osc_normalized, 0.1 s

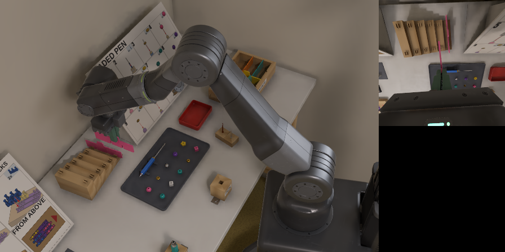R 627 -99 933, 1 0 -100, -26 -97 0, 2. Base. Camera 143 755 2069, 18 -62 -76, -98 -21 -6

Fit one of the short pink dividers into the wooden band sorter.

[-0.102, -0.115, 0.000, 0.000, 0.000, 0.000, 1.00, 0.000, 0.000, 0.000]
